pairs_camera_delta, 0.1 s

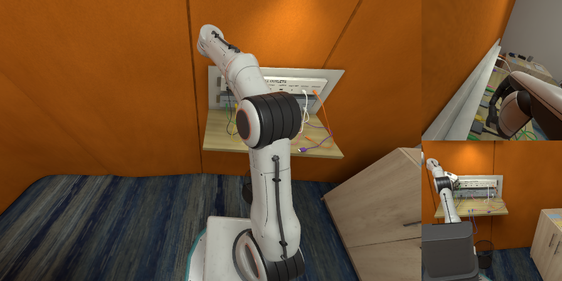R 148 -256 740, 6 43 90, 99 10 -12, 0, tips 22 58 153, 26 77 158, 9 64 89, -15 61 80, -31 59 72. Base. Camera 1418, 0 -67 -74

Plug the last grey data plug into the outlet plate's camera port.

position x=+2 y=-7 z=+7 rotation rx=+0.0 ry=-0.2 rz=-0.7 thumb thumb_x=+5 thumb_y=+16 thumb_z=-9 index index_x=+4 index_y=-20 index_z=-13 middle middle_x=+0 middle_y=+0 middle_z=+0 ring ring_x=+0 ring_y=+0 ring_z=-1 little little_x=+1 little_y=+0 little_z=+0 | base forward=+0 left=+0 turn_left=+0.0
